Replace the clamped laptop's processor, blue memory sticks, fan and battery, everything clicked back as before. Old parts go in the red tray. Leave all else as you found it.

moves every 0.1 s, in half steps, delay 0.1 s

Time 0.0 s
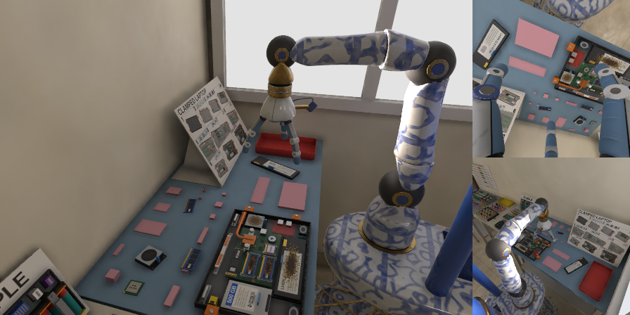C529 R526591431500600500458501409142t500418647i571541647m429541647e607532418

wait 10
R500496500t500506500i495497500m505497500
R500494500t500512500i490494500m510494500
Rt500511500i490494500m510494500
Rt500509499i491495499m509495499
Rt500506500i491495500m509495500
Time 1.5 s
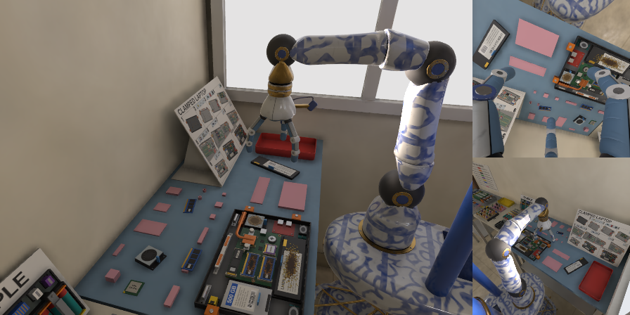C529 R526590431500600500458501409123t500430647i560535647m440535647e607532418

Rt500505500i490495500m510495500
Rt500506500i490494500m510494500
Rt500507500i490494500m510494500
R500498500t500508500i490494500m510494500
R500492500t500508500i490494498m510494498e500492500
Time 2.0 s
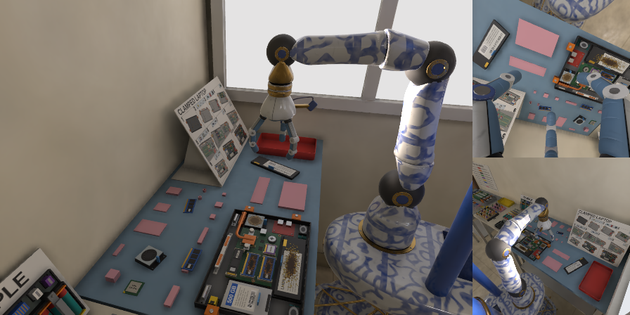C529 R526590431500600500458501409090t500442647i544525647m456525647e607532418

R500482500t500508500i490494494m510494494e500482500
R500470500t500508500i490494490m510494490e500468500
R500460500t500508500i489494488m511494488e500460500
R500450500t500511495i490494492m510494492e500456500
R500444500t500512491i491495496m509495496e500456500
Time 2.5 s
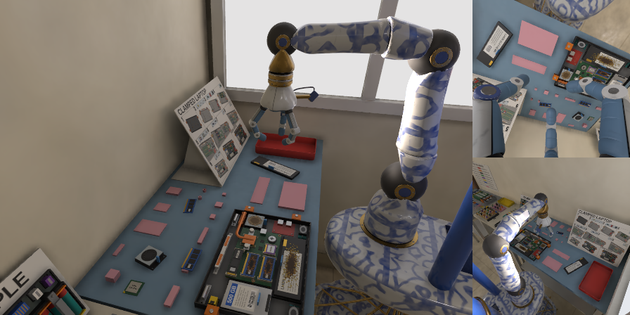C529 R526581431500600500458501409054t500456646i527515634m473515634e606524418

R500450500t500511488i492495499m508495499e500456500
R500456500t500512490i495497499m505497499e500456500
R500458502t500509495i495497500m505497500e500456500
R500458502t500507498i496498500m504498500e500456500
R500458500t500505500e500456500
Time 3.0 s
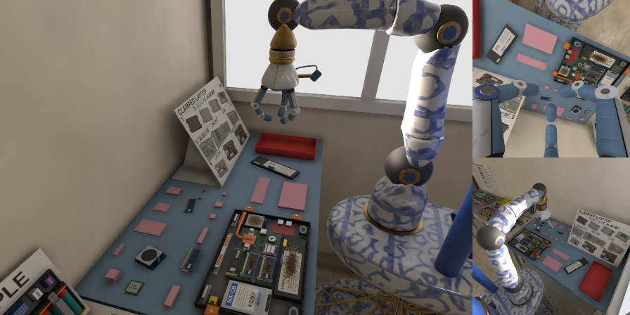C529 R526570431500600500458501409031t500472633i518511633m482511633e606514418

R500456500t500505500e500456500
R500454500t500507500e500456500
R500456500t500503499i497498498m503498498e500456500
R500456500t500505497i492495495m508495495e500456500
R500456500t500502500i501500500m499500500e500456500
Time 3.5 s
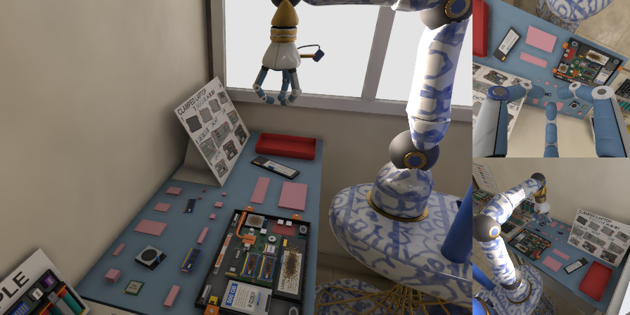C529 R526557431500600500458501409017t500481632i513508631m487508631e606500418

R500456500t500501501i503502502m497502502e500456500
R500458500e500456500
R500462500e502456500
R502472500e502460500
R502484500e502476500
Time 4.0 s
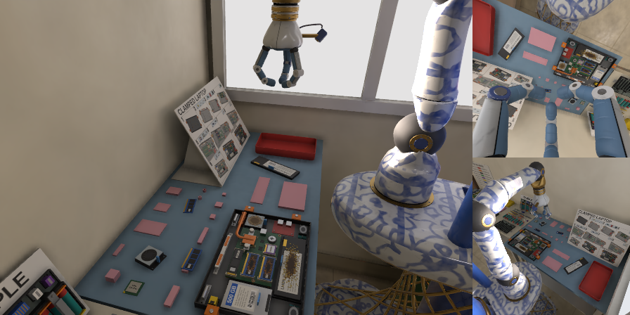C529 R527547431500600500458501409021t500482632i516509633m484509633e607489418

R500494500
hold
hold
hold
hold
B500507505
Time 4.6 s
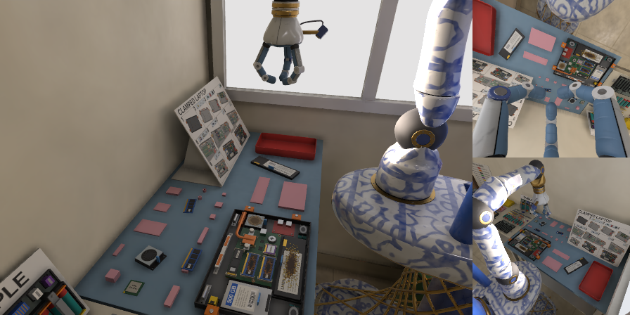C529 R527546431500600500458501409021t500482632i516509633m484509633e607488418

B501518514
B502529524
B502538532
B502543535
B502543535
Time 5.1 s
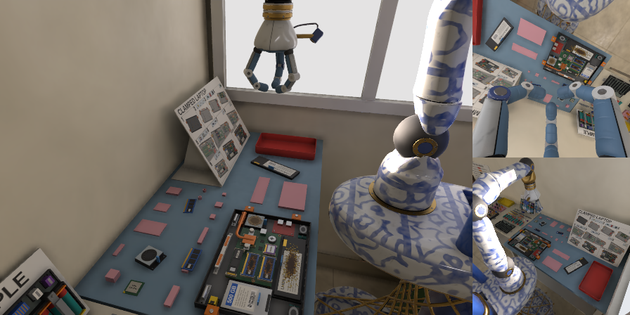C529 R519546412500600500465500406021t500482632i516509633m484509633e601488407

B502539532
B501531526
B501520517
hold
hold
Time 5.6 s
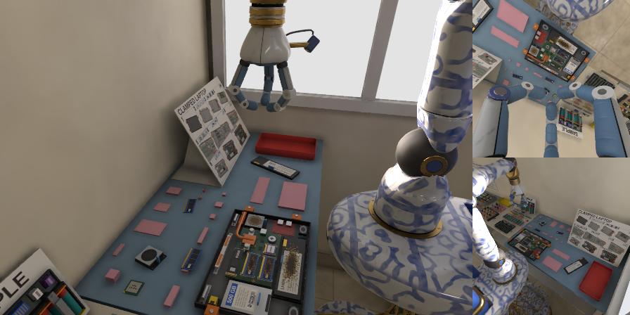C529 R512546386500600501474501404021t500482632i516509633m484509633e593488387

hold
hold
hold
hold
hold
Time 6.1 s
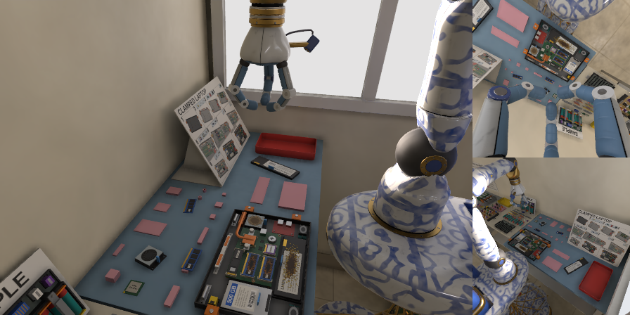C529 R512546387500600501473501404021t500482632i516509633m484509633e594488388

hold
E497499
E479494
E448486
E415476
E390469
E383467
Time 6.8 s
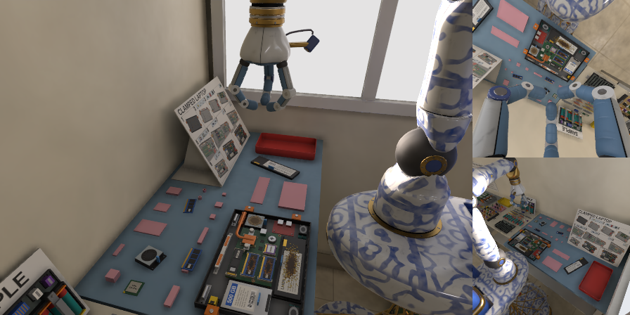C529 R512546387500600501473501404021t500482632i516509633m484509633e593488388

E396471
E427480
hold
hold
hold
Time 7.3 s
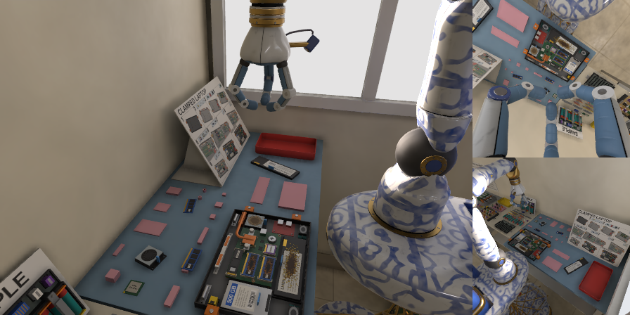C529 R512546387500600501473501404021t500482632i516509633m484509633e593488388

hold
hold
hold
R502504499500502500500
R509532492500518500500
R517564486500534500500
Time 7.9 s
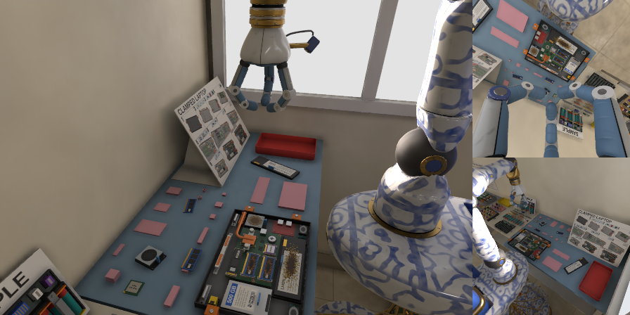C529 R513549387500600500468501405021t500482632i516509633m484509633e594488387

R523588478500548500500
R528604474500558500500
R531610472500562500500
R532610473500562500500
R530610473498560501500
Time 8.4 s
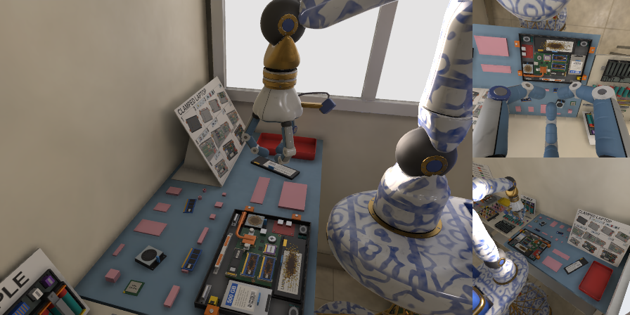C529 R520576380501600501426501433021t500482632i516509633m484509633e597488386

R528610474498560501500
R523608481500560500500
R515606487500558500500
R508602494498554501500
R505596496498552501500
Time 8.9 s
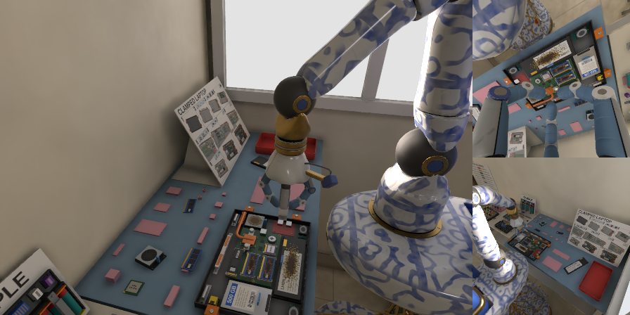C529 R526605375500600500402501480021t500482632i516509633m484509633e585489387

R503592497498550501500
R502590499500548500500
R500588500500546500500
R500578500501540502500
R500548500500526503500
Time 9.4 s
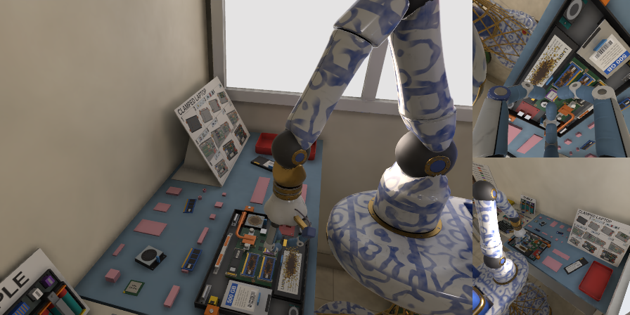C529 R526627375501600500402501519021t500482632i516509633m484509633e568494388

hold
hold
hold
R500522503
R499544506
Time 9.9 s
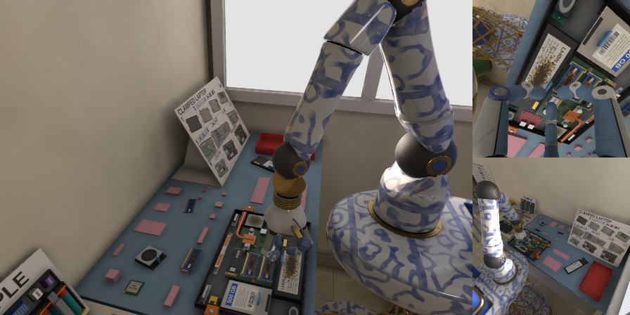C529 R526633375500600500404500526021t500482632i516509633m484509633e561497386

R499548506
R500536503
R500518503
R500506500
hold
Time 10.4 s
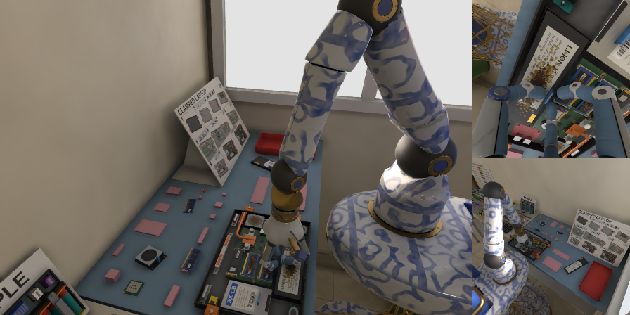C529 R526641376500600500404500526021t500482632i516510633m484509633e553502385

hold
Rt500503500i498498500m503498500
Rt500505500i496497500m504497500
Rt500505500i496497500m505497500
Rt500504500i495497500m505497500
Rt500504500i495497500m505497500
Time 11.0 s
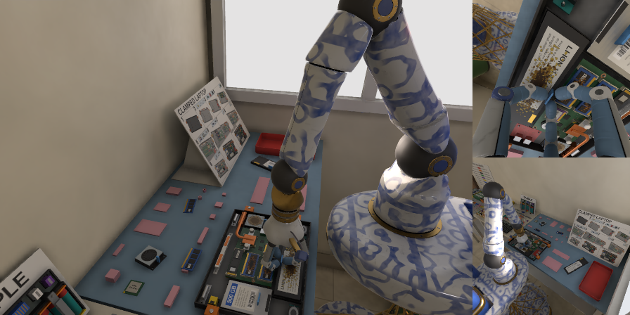C529 R526641376500600500404500526011t500487632i512507633m488507633e554502385

Rt500504500i495497500m505497500
Rt500499500i495497500m503499500
Ri495497499m500500499
Rt500505497i495497495m506496495
Rt500513491i486492486m515491486
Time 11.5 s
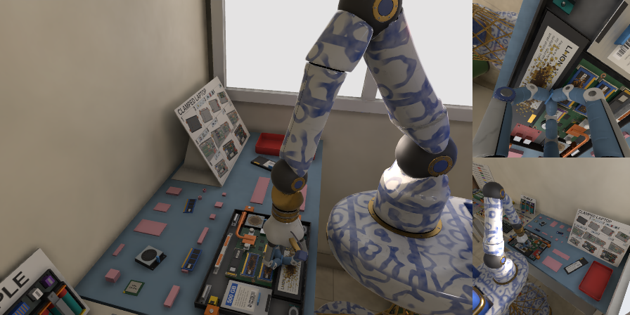C529 R526641376500600500404500526004t500487633i507504634m492505633e554502385

Rt500519485i479487476m523487476
Rt500520484i478486474m523486475
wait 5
R498496501
hold
R500498500
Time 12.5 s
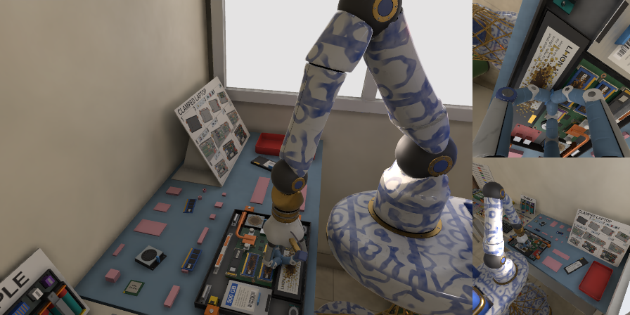C529 R526641376500600500404500526000t500490632i505505632m495505632e554502385

hold
hold
R500488500
R500474500
R500460500
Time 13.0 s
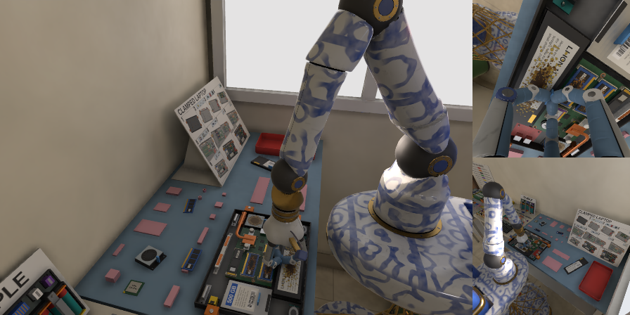C529 R526639376500600500404500526000t500490632i505505632m495505632e556500385

R501454502
R501468502
R500486500
hold
hold
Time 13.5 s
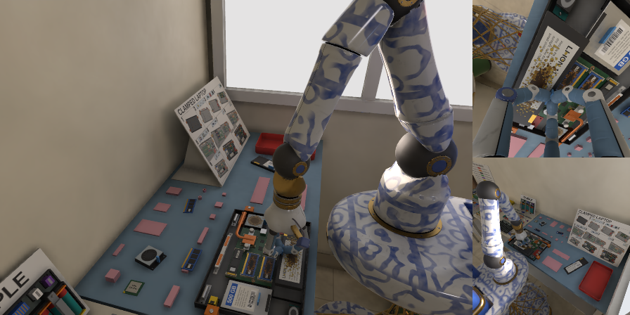C529 R526632376500600500404500526000t500490632i505505632m495505632e562497387

hold
hold
R500500500
hold
R500500500
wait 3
R499462508499510498500
R499430524500522497500
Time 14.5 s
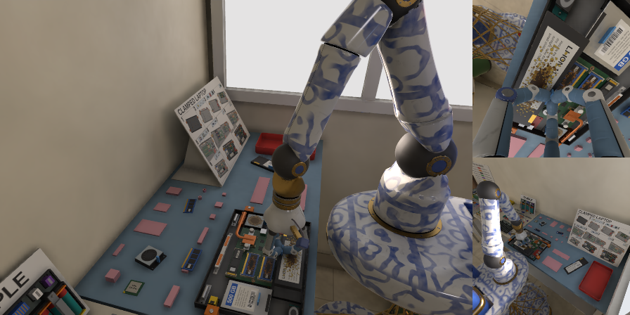C529 R526632376500600500404500527000t500490632i505505632m495505632e564496388

R498428561500532500500
R495448598500538500500
R498470621502538499500
R507488629502536499500
R517498631502534499500
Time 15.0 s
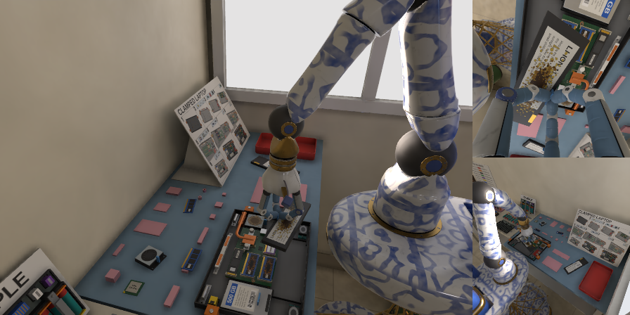C529 R525618398500600500416500555000t500490632i505505632m495505632e576491394

R520500631502534499500
R523500632502532499500
R524500630502532499500
R526500632502534499500
R526500632502534499500
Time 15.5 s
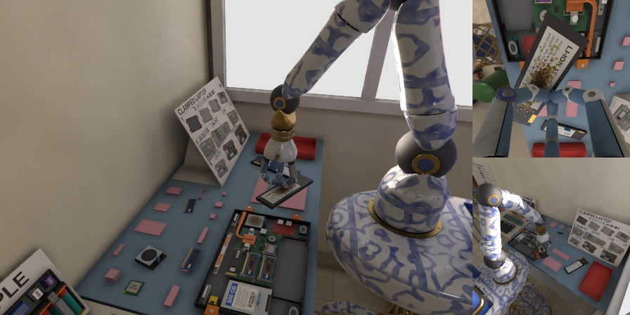C529 R530618429500600499435501576000t500490632i505505632m495505632e575493402

R526500632503532500500
R526500629503532500500
R526500629502534499500
R527502628502534499500
R526504626502532499500
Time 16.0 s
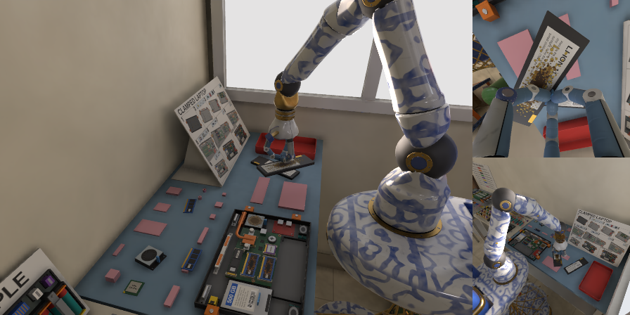C529 R537618463500600499461501592000t500490632i505505632m495505632e571498417

R525504622503532500500
R525506619503532500500
R524508617502532499500
R524510615502532499500
R522514612503532500500
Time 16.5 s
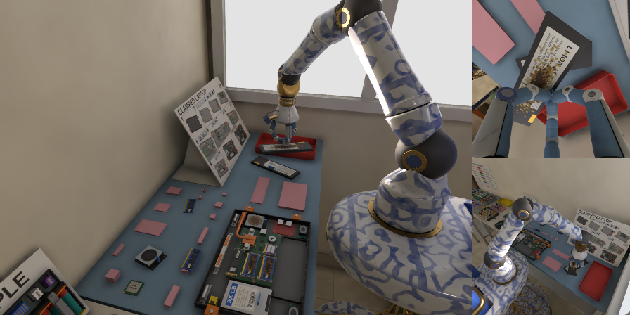C529 R545620499501600499493501600000t500490632i505505632m495505632e566512438

R524520607503532500500
R520528600503532500500
R516542583503532500500
R512548562503528500500
R507534533503516500500
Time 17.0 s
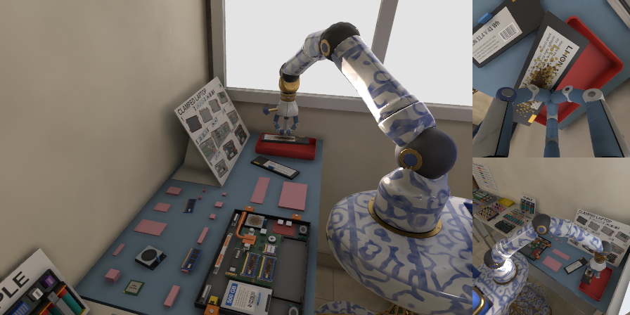C529 R550627524501600500522500598000t500490632i505505632m495505632e565531453

R500512510500506500500
hold
R499500498
hold
R500498500501500502500
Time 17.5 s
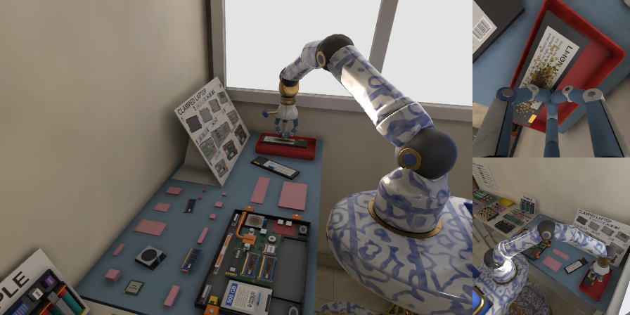C529 R550631527501600500527500596000t500490632i505505632m495505632e565533455

R504506499
R510520497500500500500
R510532497
R506538498
R502536499500502500500
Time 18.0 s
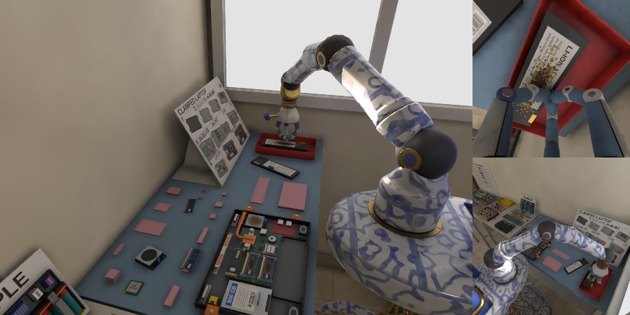C529 R552636526501600500527499596000t500490632i505505632m495505632e566535456

R500528500
R500516500500500500500
R500504500
hold
hold
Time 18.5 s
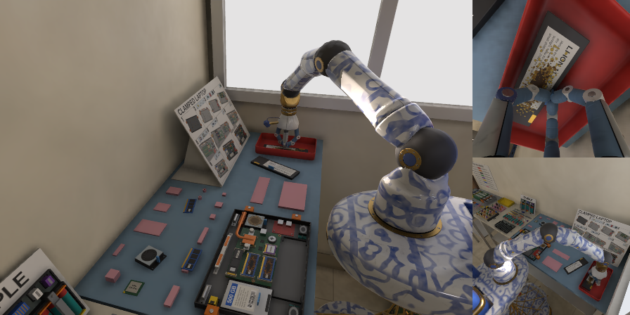C529 R552641526501600500527499596001t500490632i506505632m495505632e565537457

R500504500t500510493i487492489m513491489
Rt500501500i499500500m501500500
Rt500499500i501500500m499500500
Rt500498500i501501500m499501500
R500502500t500497500i501501500m498501500
Rt500497500i502501500
Rt500491500i508504500m492504500
Rt500489501i510505500m491504500
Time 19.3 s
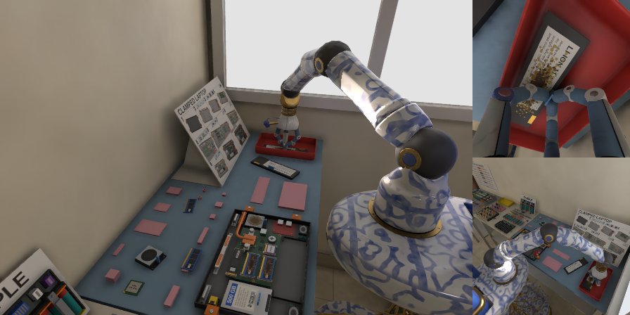C529 R552641526501600500527499596009t500485632i509507632m491507632e565538457

Rt500490500
Rt500493501i504501501
hold
Rt500498501
Rt500500501
Rm499500500
Rt500501501
Rt500502501
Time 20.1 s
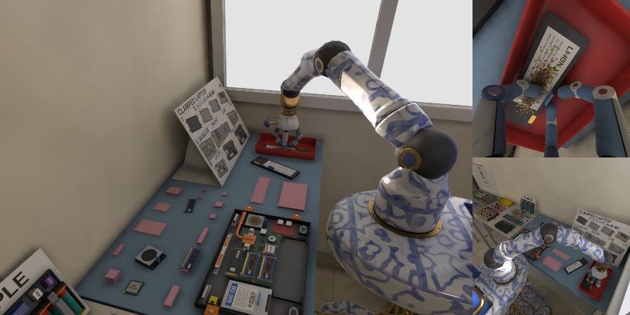C529 R552641526501600500527500596026t500476633i517510633m483510632e565537457

Rt500502501
R500490500t500506500i498499499m502499500
R500470500t500504498i494497496m505497497
R498448491500492500500t500509494i487493491m512493492
R492432478500478500500t500512492i484490488m516490488
R482432450500464500500t500499501i502501502m498501502
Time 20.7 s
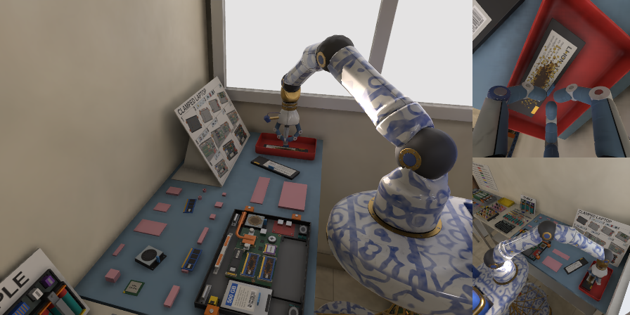C529 R551631524501600500520499598003t500487627i506503625m493504626e566530453

R471444418499454498500t500495505i509506507m492505507
R465458394499450498500
R462470384499448498500
R462478381497450500500
R461484380497452500500
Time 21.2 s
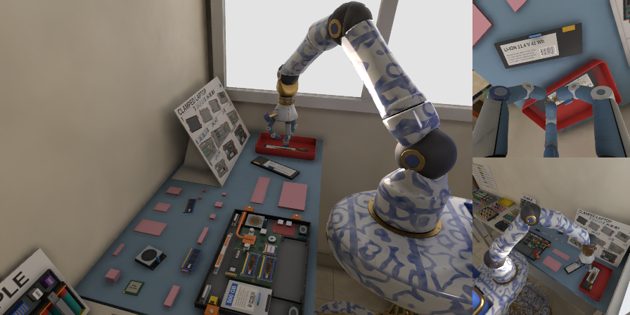C529 R544621501501600501480499598018t500482632i515509632m485508633e566514439

R461490380497454500500
R459494378497454500500
R458494379497454500500
R459496381499456498500
R461498380499458498500
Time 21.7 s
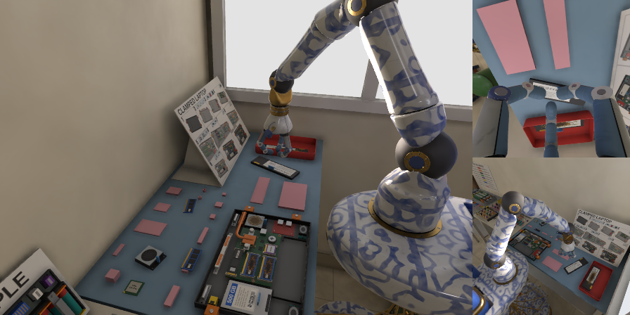C529 R532619466501600501438500579019t500482632i515509632m485509633e568500419

R461500380497458500500
R460502382497458500500
R462502384498458501500
R463504386498458501500
R463506388497458500500
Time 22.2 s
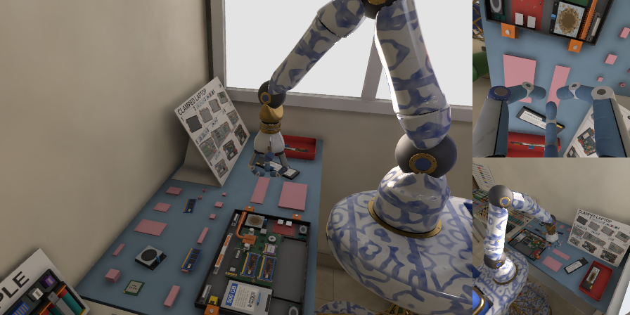C529 R522619434500600501413500549019t500482632i515509632m485509633e568496407

R462508391497458500500
R464508393498458501500e485502479
R466512393498458501500e482506481
R467516397498458501500
R467524400498456501500
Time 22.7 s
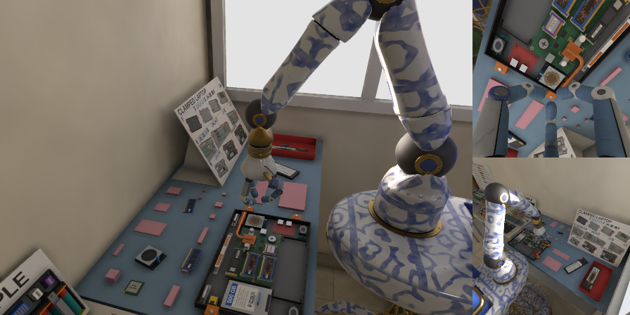C529 R512622406500600501401500512019t500482632i515509632m485509633e564497400

R469532406499456498500
R474542421499458498500
R480554441498460501500
R488548463498470501500
R494524484498486501500
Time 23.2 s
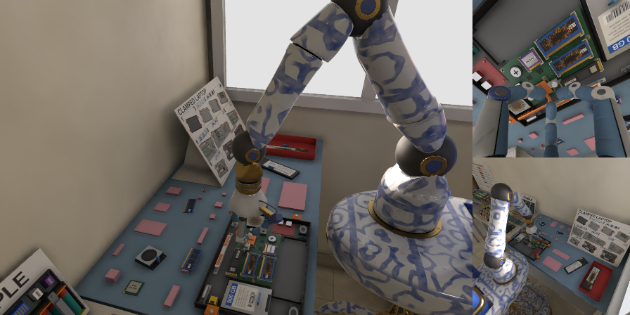C529 R506634387501600500403501476019t500482632i515509632m485509633e551504395

hold
hold
hold
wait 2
R500498503
hold
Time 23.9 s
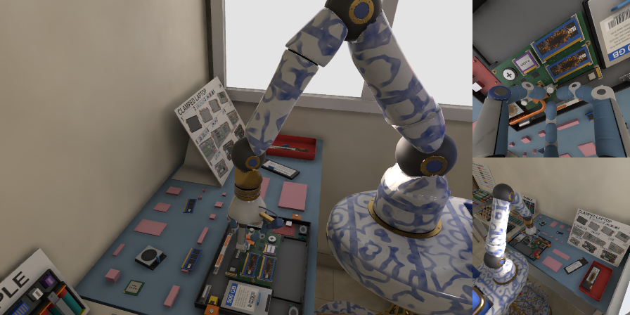C529 R506635387500600500403500474019t500482632i515509632m485509633e550504396

hold
hold
R500512500
R503526500
R502528499
R502522499
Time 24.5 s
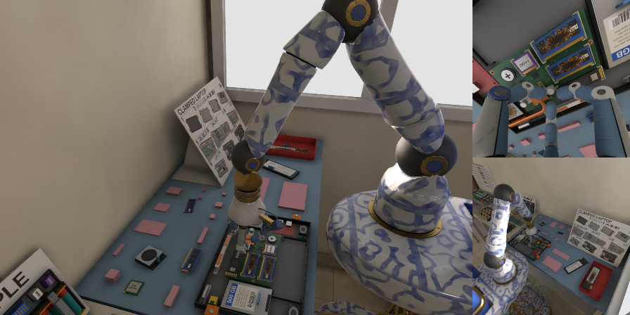C529 R506638387500600500403500474019t500482632i515509632m485509633e548506395

hold
R501504502
hold
hold
Rt500503500i498499500m503499500
Rt500505500i496497500m505497500
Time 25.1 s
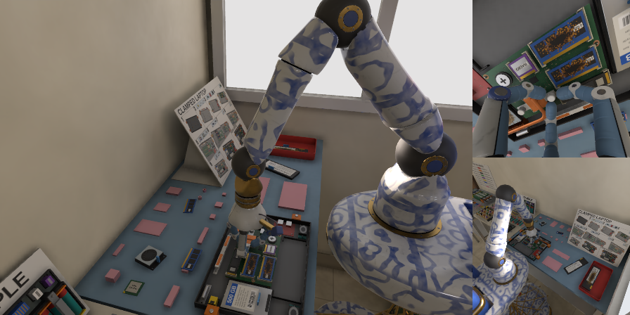C529 R506640387500600500403500474019t500482632i515509632m485509633e547507395

Rt500505500
Rt500504500i496497500m505497500
Rt500504500i496498500m501500499
Rt500500499i499500500m501499499
Rt500501498i497499497m504497497
Rm504497497
Ri498499498
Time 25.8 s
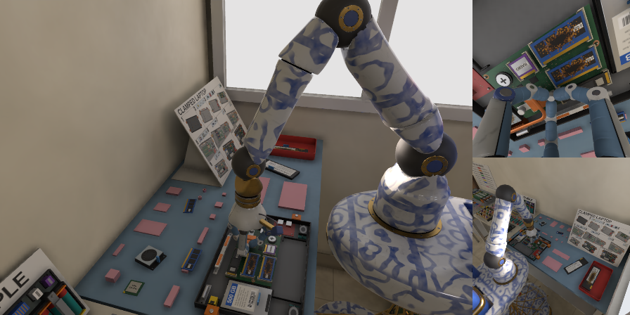C529 R506640387500600500403500474008t500488632i511506632m489506633e547507395

hold
Rm503499498
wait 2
R500502500
R500506500
R500506500
Ri498498499m503498499
Rt500502500i497498499
hold
Rt500504499i495497497m506497498
Rt500510493i486492489m514492489
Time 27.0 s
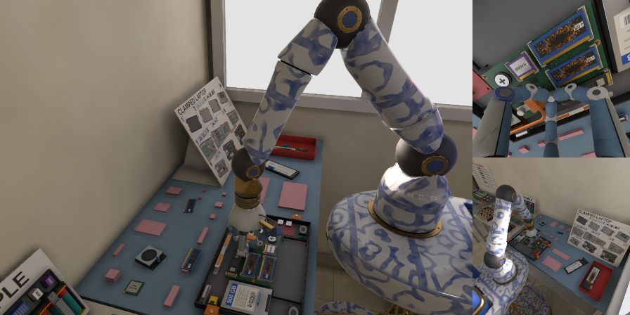C529 R506641387500600500403500474008t500488632i511506632m490506632e546507395

Rt500517487i478488479m522487479
Rt500520484i475486474m525485474
R500500500
R500490500t500518485m525486475
R500478500t500517486i476486476m523487477
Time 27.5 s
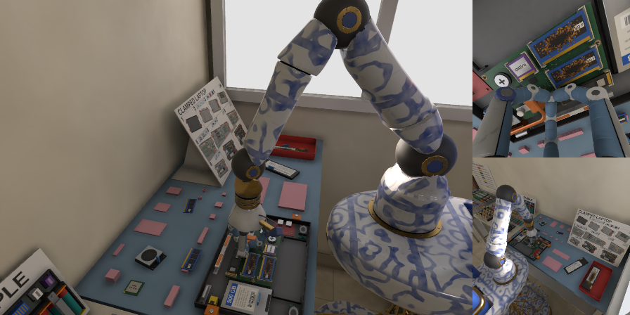C529 R506641387500600500403500474005t500490631i510506631m491505631e546507395

R500478500i476486475
Rt500518485i475486473m525486475
Rt500517486i476486475m523487477
Rt500514490i480488481m520489483
R500496500t500511492i483490485m517491487
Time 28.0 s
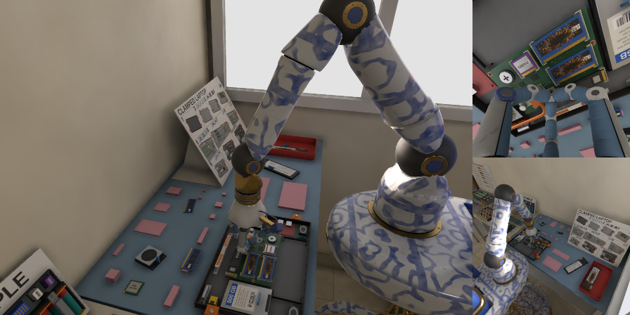C529 R506638387500600500403500474005t500490631i510505631m491505631e548506395

R498476504t500508494i487493489m512494491
R493456514t500506496i489494492m509495494
R479454543502500499500t500504497i491496494m507496495
R463462575504500499500t500503498i493497495m506497496
R453474593i494497496m505498497
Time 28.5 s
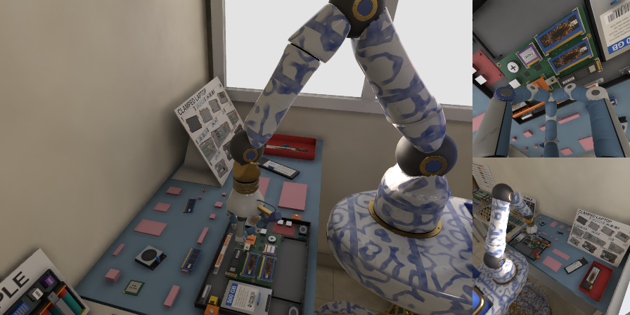C529 R504631391500600500403500474006t500489632i510505632m490505632e552503398

R451484598t500503499i495498497m504499498
R451492598503500500500t500502499i496498497
R451496598504500499500
R451498598t500503498
R451500598503500500500
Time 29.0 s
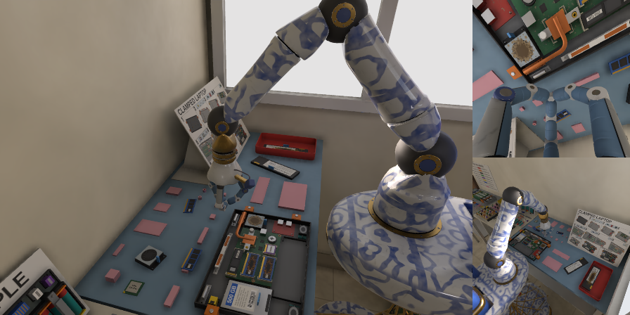C529 R490626419502600503403502475008t500488632i511506632m490506633e548510411

R452504596
R454508592504500502500
R454514589506500501500
R458520584
R465534568503500500500
